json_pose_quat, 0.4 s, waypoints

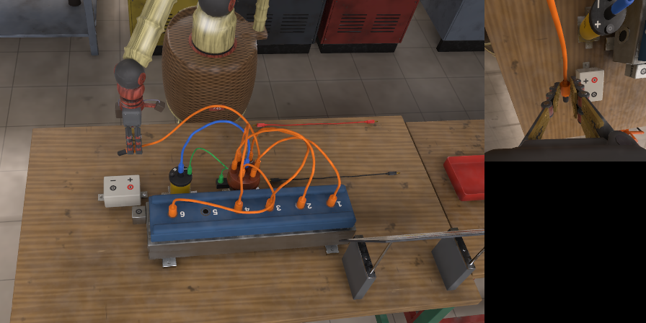R 511 -326 963, 8 0 -100, 99 -10 8, 21. Base. Camera 1589 -351 2262, -59 21 -78, 20 97 11
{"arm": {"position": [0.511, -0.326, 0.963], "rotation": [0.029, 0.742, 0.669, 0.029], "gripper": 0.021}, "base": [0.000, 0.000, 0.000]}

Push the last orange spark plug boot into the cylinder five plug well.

{"arm": {"position": [0.586, -0.293, 1.054], "rotation": [-0.080, 0.771, 0.598, 0.206], "gripper": 0.000}}
